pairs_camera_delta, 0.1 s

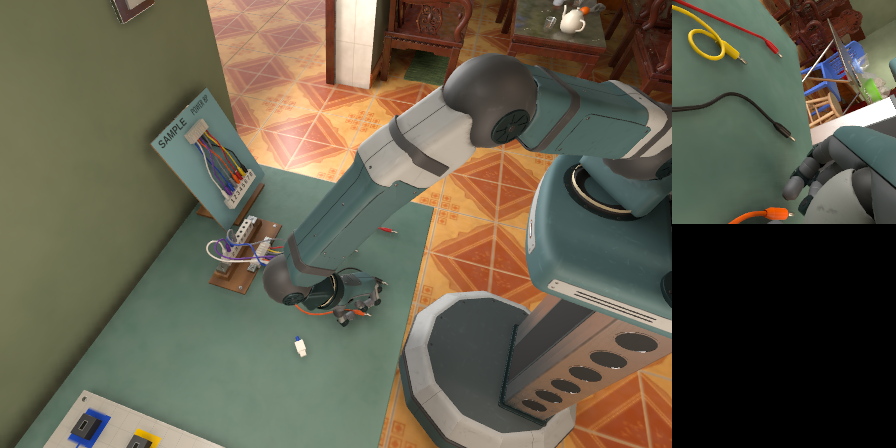R 49 177 757, 18 76 63, 81 -48 35, 12, tips 17 28 107, 17 66 108, 6 43 74. Base. Camera 704, 1 -62 -78

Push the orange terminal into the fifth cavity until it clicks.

position x=-1 y=+3 z=+5 rotation rx=-0.2 ry=+0.0 rz=+0.2 grip=-1 thumb thumb_x=+0 thumb_y=+0 thumb_z=+0 index index_x=+0 index_y=+0 index_z=+0 middle middle_x=+0 middle_y=+0 middle_z=+1
